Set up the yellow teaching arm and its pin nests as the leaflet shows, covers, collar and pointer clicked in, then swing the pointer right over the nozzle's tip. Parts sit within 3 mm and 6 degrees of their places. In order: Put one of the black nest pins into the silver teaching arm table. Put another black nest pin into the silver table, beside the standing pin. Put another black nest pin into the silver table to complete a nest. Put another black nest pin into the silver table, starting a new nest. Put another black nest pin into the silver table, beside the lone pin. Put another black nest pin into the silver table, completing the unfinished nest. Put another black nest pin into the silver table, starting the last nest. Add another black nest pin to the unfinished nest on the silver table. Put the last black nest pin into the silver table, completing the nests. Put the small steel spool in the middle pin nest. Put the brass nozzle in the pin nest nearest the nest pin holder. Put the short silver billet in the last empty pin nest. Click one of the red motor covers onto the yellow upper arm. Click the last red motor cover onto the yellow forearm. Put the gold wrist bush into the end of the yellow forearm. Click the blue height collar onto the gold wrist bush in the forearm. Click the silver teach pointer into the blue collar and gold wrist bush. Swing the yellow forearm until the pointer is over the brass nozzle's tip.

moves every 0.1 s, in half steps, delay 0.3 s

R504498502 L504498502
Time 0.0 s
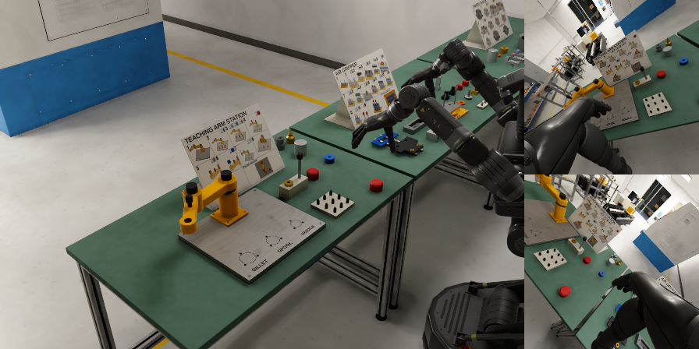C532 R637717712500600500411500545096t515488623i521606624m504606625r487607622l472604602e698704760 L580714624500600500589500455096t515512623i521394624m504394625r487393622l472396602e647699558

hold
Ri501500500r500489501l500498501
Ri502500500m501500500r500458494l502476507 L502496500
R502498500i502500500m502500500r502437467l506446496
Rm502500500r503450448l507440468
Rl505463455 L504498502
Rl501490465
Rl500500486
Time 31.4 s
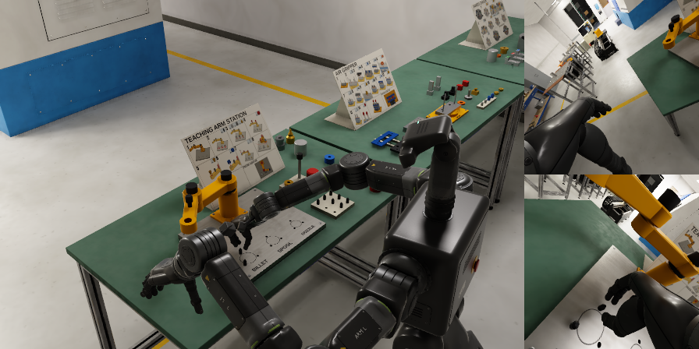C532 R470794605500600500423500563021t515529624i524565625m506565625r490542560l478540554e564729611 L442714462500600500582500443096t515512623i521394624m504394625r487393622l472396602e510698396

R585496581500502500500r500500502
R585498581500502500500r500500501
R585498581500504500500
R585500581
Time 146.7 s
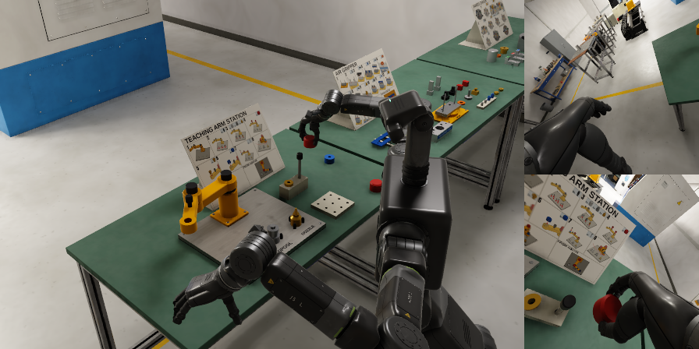C532 R536759723500600500439500579044t515515624i524573625m506574625r490542557l478542551e624712673 L461713449500600500597500476096t515512623i521394624m504394625r487393622l472396602e546698410

R413486429t502526495i499488497m500487496
R409492427500494500500t502524495i499489497
R409494425i499489498
R409494427500494500500m500488496
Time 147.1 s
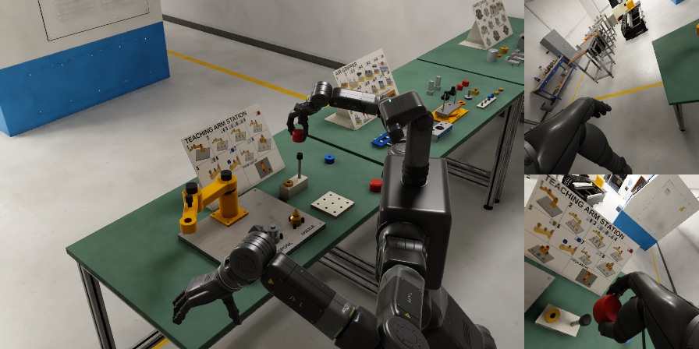C532 R522749712499600500436500577044t515515624i524573625m506574625r490543556l478542551e616712675 L461713449500600500597500476096t515512623i521394624m504394625r487393622l472396602e546698410

R409494425500494500500t502526495i498488498m500487496e412498505
R409494427500494500500t502529494i498486497m500485496e412496499
R411492427500494500500t502532492i498485496m500484495e414492495
R411494427t502524495i499489497m500487496e410496489
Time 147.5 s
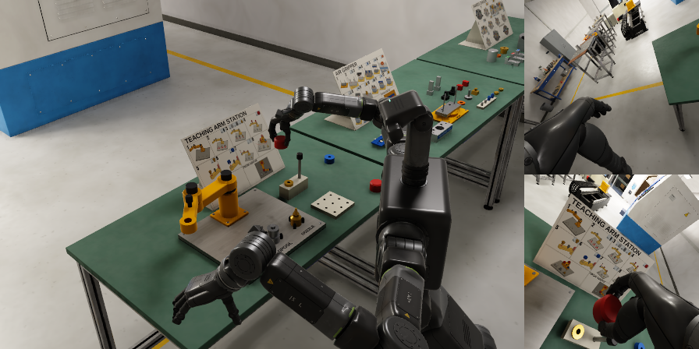C532 R504748697500600500433500574044t515514624i524573625m506574625r490543556l478542551e601713677 L461713449500600500597500475096t515512623i521394624m504394625r487393622l472396602e546698410

R411492425500496500500
R411492425500496500500
R411494425500496500500t502528494i498487497m500486495
R411494425500496502500t502531493i498486497m500485495
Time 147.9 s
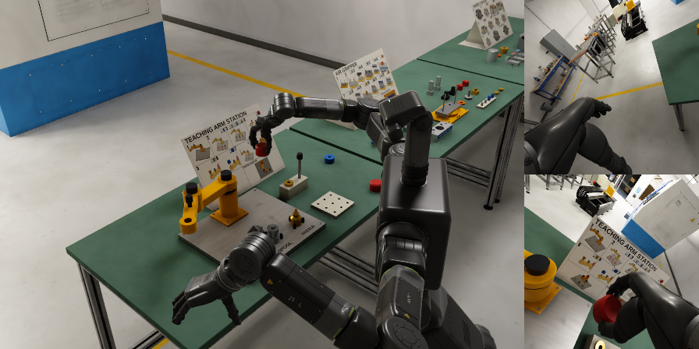C532 R487746683500600500431500572044t515514624i524573625m506574626r490543556l478542551e584712677 L461713449500600500597500475096t515512623i521394624m504394625r487393622l472396602e546699410

R413496429t503534491i498484496m499483494
R419498431500498500500
R435506445500498500500
R457512465
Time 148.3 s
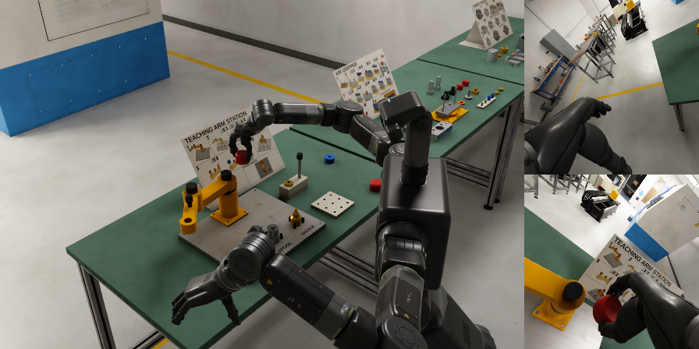C532 R469746668500600500429500570044t515514624i524573625m507574625r490543556l478542551e565712671 L460713448500600500597500476096t515512623i521394624m504394625r487393622l472396602e546698410

R480510482t502530493i498486497m500485495
R492504492t502524495i498489498m500487496
hold
hold
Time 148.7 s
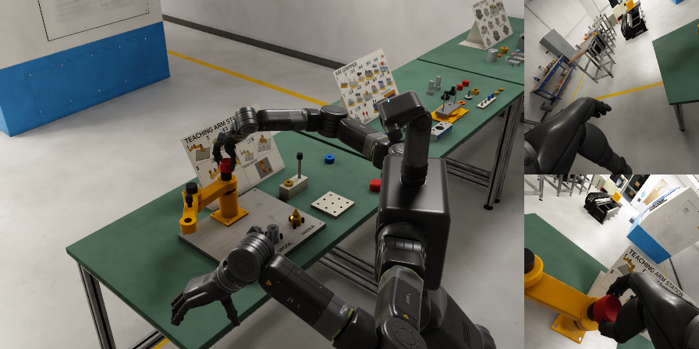C532 R457747658500600500428500569043t515515624i524573625m506574625r490543556l478542551e551712664 L460714448500600500597500475096t515512623i521394624m504394625r487393622l472396602e546698410

hold
hold
Rt501526495i499488497
R504498502t501529494i499486497m500485495
R506498504t502533492i499484496m500483494
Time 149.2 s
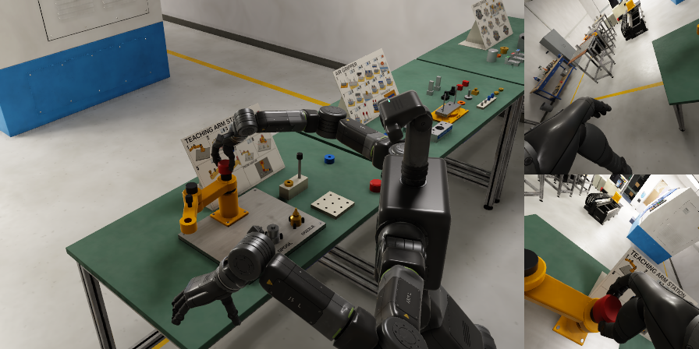C532 R456748658500600500428500569044t515514624i523573625m506574625r490543556l478542551e549712663 L460713448500600500597500475096t515512623i521394624m504394625r487393622l472396602e546698410

hold
R504498502
Rt502524495i498490498m500488496
hold
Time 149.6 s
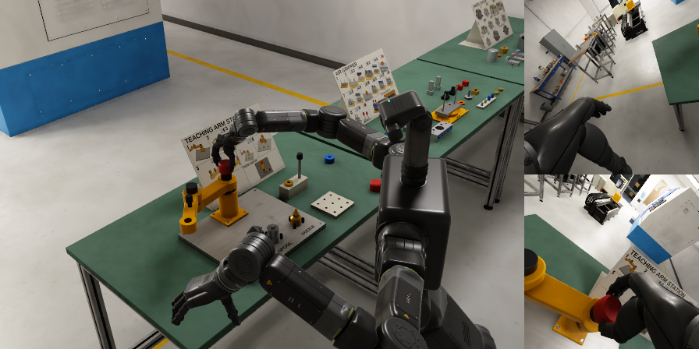C532 R456748658500600500428500569044t514514624i524572625m506574625r490543556l478542551e550712663 L460714448500600500597500475096t515512623i521394624m504394625r487393622l472396602e546698410

hold
R500500502t503527495i498488498m499486496
R498504502t503530493i498486497m499485495
R498508502t503533491i498484496m499483494
R500510502t502529494i499487497m500485495
R502510502t502527495i499488497m500486496
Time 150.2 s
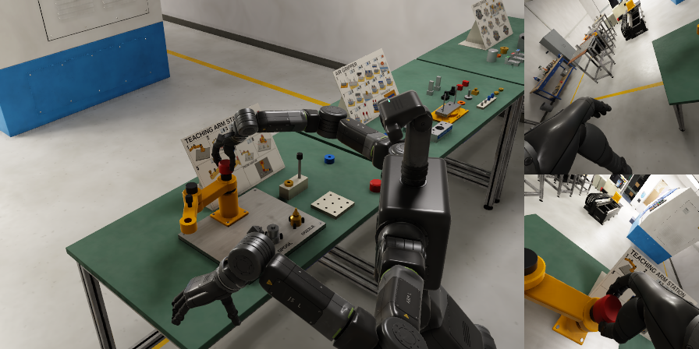C532 R456748658500600500428500569044t515514624i524573625m507574625r490543556l478542551e550712663 L460714448500600500597500475096t515512623i521394624m504394625r487393622l472396602e546698410

R504510500t502524496i498489498m500487497
R502510500
R502512502m500488496
R502512502
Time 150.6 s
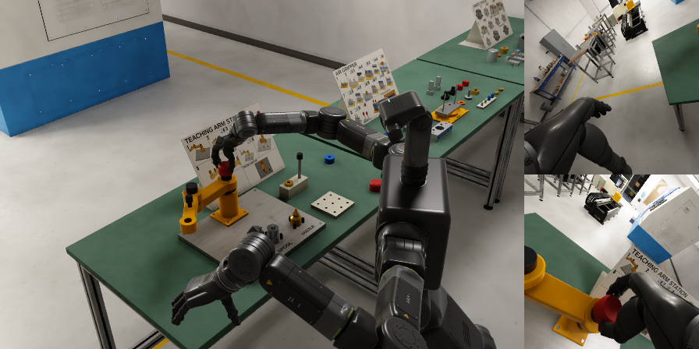C532 R456750658500600500428500569044t515514624i524573625m506574625r490543556l478542551e550713663 L460714448500600500597500475096t515512623i521394624m504394625r487393622l472396602e546698410

R502512502
R502510500
R502510500
R502510500
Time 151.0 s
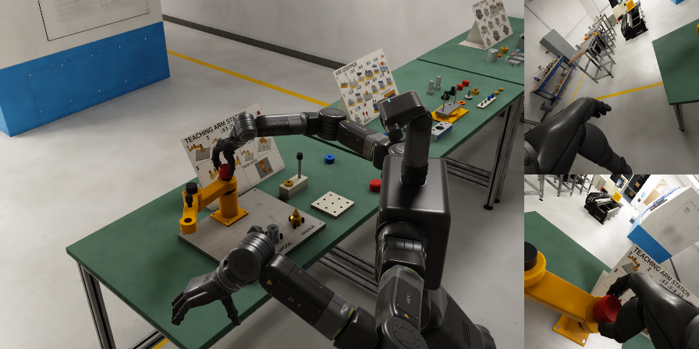C532 R456753658500600500428500569044t515514625i523573626m506574626r490543556l478542551e550714663 L460714448500600500597500475096t515512623i521394624m504394625r487393622l472396602e546698410

R502510502
R502510502
R504512502t502526495m500487496
R504514502t502529494i499487497m500486496
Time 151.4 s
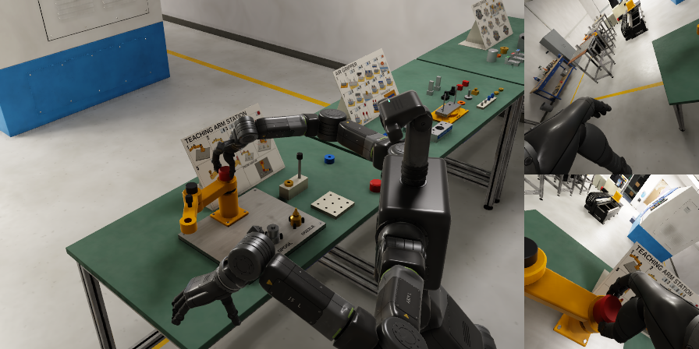C532 R456755658500600500428500569044t515514625i523573626m506574625r490543556l478542551e550715663 L460714448500600500597500475096t515512623i521394624m504394625r487393622l472396602e546698410

Rt503532492i499485496m500484495
Rt503534491m499483494
Ri498485496
hold
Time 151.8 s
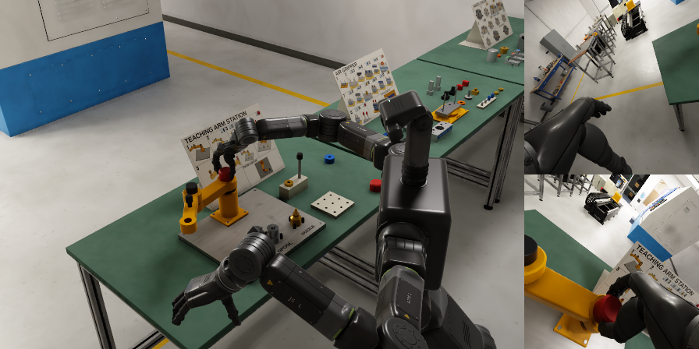C532 R456756658499600500428499570044t515514624i524572625m507574625r490543556l478542551e550715664 L461713448500600500597500475096t515512623i521394624m504394625r487393622l472396602e546698410

Rt502522496i499490498m500489497
R502510502t500505500i500497500m500497500
R502508502t500499500i500501500m501500500
Rt500499500i500501500m500501500
Rt500499500i500502500m500502500
Rt500498500i500502500m500502500
R502498500t500495500i500508500m500508500r500499502l500499501
R502488500t500490500i500513500m500512500r500498505l501497503
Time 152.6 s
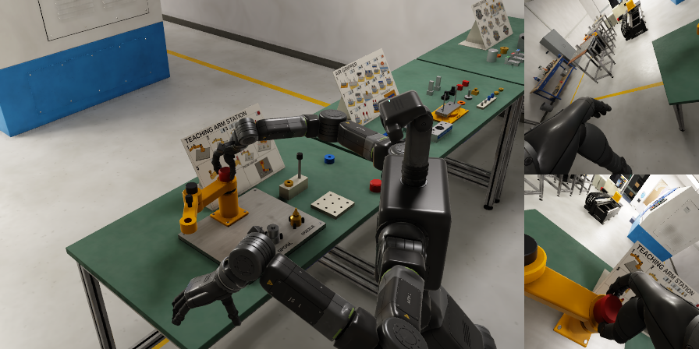C532 R456756658500600500428500570048t515512624i524574625m506575625r490543556l478542551e550716663 L460714448500600500597500475096t515512623i521394624m504394625r487393622l472396602e546699410

R502476500t500489500i500515500m500514500r500499504l501498505
R502464502t500494500r500498506
R506456504r500499505l500500502
R520454508500502500500r500499504l500500502
